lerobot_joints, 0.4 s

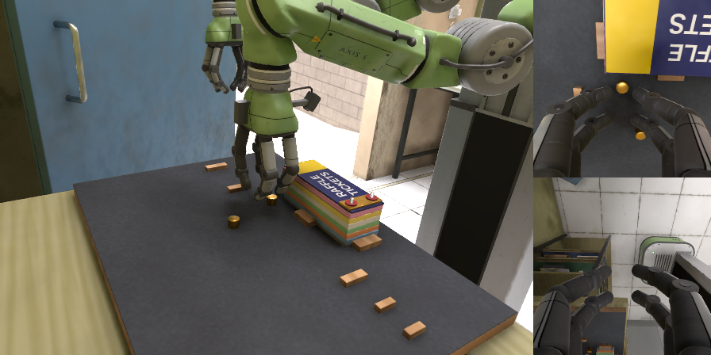R joints 32 -16 69 60 114 163 -105, 422 -380 1016, 0 14 -99, -100 -5 0, 23, tips 18 -20 147, 18 20 147, -18 20 147, -18 -20 147. L joints -24 20 25 60 130 134 64, 546 -7 957, 0 0 -100, -1 100 0, 22, tips 18 19 147, 18 -19 146, -18 -19 147, -18 19 147. Torso joints 824. Base. Camera 838 465 1235, -48 -76 -43, -86 51 6
{"right_j1.pos": 32.4, "right_j2.pos": -16.4, "right_j3.pos": 69.4, "right_j4.pos": 60.5, "right_j5.pos": 114.4, "right_j6.pos": 162.6, "right_j7.pos": -105.4, "right_grip.pos": 18, "right_thumb_x.pos": 18.4, "right_thumb_y.pos": -19.6, "right_thumb_z.pos": 146.7, "right_index_x.pos": 18.4, "right_index_y.pos": 19.5, "right_index_z.pos": 146.5, "right_middle_x.pos": -18.4, "right_middle_y.pos": 19.5, "right_middle_z.pos": 146.5, "right_ring_x.pos": -18.4, "right_ring_y.pos": -19.6, "right_ring_z.pos": 146.5, "left_j1.pos": -23.6, "left_j2.pos": 20.1, "left_j3.pos": 25.4, "left_j4.pos": 60.4, "left_j5.pos": 130.4, "left_j6.pos": 134.3, "left_j7.pos": 64.1, "left_grip.pos": 18, "left_thumb_x.pos": 18.4, "left_thumb_y.pos": 19.5, "left_thumb_z.pos": 146.6, "left_index_x.pos": 18.4, "left_index_y.pos": -19.0, "left_index_z.pos": 146.3, "left_middle_x.pos": -18.4, "left_middle_y.pos": -18.9, "left_middle_z.pos": 146.7, "left_ring_x.pos": -18.4, "left_ring_y.pos": 19.1, "left_ring_z.pos": 146.7, "t1.pos": 824.5, "forward.pos": 0.0, "left.pos": 0.0, "turn_left.pos": 0.0}

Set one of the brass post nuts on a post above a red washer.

{"right_j1.pos": 32.4, "right_j2.pos": -16.4, "right_j3.pos": 69.4, "right_j4.pos": 60.5, "right_j5.pos": 114.4, "right_j6.pos": 162.6, "right_j7.pos": -105.4, "right_grip.pos": 18, "right_thumb_x.pos": 18.4, "right_thumb_y.pos": -19.8, "right_thumb_z.pos": 146.8, "right_index_x.pos": 18.4, "right_index_y.pos": 19.8, "right_index_z.pos": 147.0, "right_middle_x.pos": -18.4, "right_middle_y.pos": 19.8, "right_middle_z.pos": 147.0, "right_ring_x.pos": -18.4, "right_ring_y.pos": -19.8, "right_ring_z.pos": 147.0, "left_j1.pos": -23.8, "left_j2.pos": 20.8, "left_j3.pos": 22.2, "left_j4.pos": 60.2, "left_j5.pos": 133.3, "left_j6.pos": 129.3, "left_j7.pos": 67.5, "left_grip.pos": 18, "left_thumb_x.pos": 18.4, "left_thumb_y.pos": 19.1, "left_thumb_z.pos": 146.2, "left_index_x.pos": 18.4, "left_index_y.pos": -19.4, "left_index_z.pos": 146.7, "left_middle_x.pos": -18.4, "left_middle_y.pos": -19.2, "left_middle_z.pos": 146.8, "left_ring_x.pos": -18.4, "left_ring_y.pos": 19.5, "left_ring_z.pos": 146.8, "t1.pos": 824.5, "forward.pos": 0.1, "left.pos": 0.0, "turn_left.pos": 0.0}
